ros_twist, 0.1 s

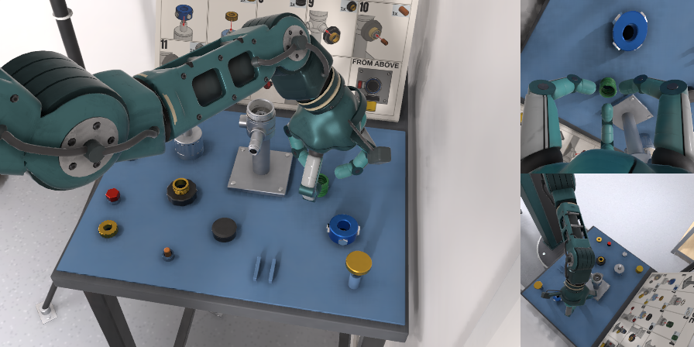R 540 -317 28, 0 0 -100, -36 93 0, 38, tips 0 -27 137, 24 14 137, -23 13 136. Base. Camera 14 -358 613, 65 16 -74, 23 -97 -1

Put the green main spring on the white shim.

twist: {linear: {x: 0.002, y: 0.004, z: -0.042}, angular: {x: 0.00, y: 0.00, z: 0.00}}
gripper: {position: 0.038}
thumb: {thumb_x: 0.000, thumb_y: 0.000, thumb_z: 0.000}
index: {index_x: 0.000, index_y: 0.000, index_z: 0.000}
middle: {middle_x: 0.000, middle_y: 0.000, middle_z: 0.000}
cmd_vel: {linear: {x: 0.000, y: 0.000}, angular: {z: 0.00}}
